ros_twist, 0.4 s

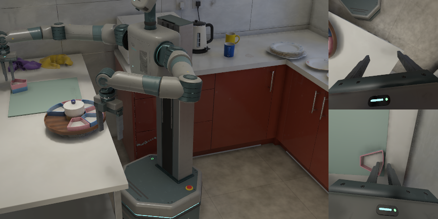R 642 -686 91, 0 0 -100, 90 -44 0, 28. L 544 371 180, 0 0 -100, -26 97 0, 104. Base. Camera 1265 1701 1104, -53 -70 -48, -79 61 0

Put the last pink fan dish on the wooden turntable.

right_twist: {linear: {x: -0.003, y: 0.000, z: -0.064}, angular: {x: 0.00, y: 0.00, z: 0.00}}
right_gripper: {position: 0.028}
left_twist: {linear: {x: 0.000, y: 0.000, z: 0.000}, angular: {x: 0.00, y: 0.00, z: 0.00}}
left_gripper: {position: 0.104}
cmd_vel: {linear: {x: 0.000, y: 0.000}, angular: {z: 0.000}}
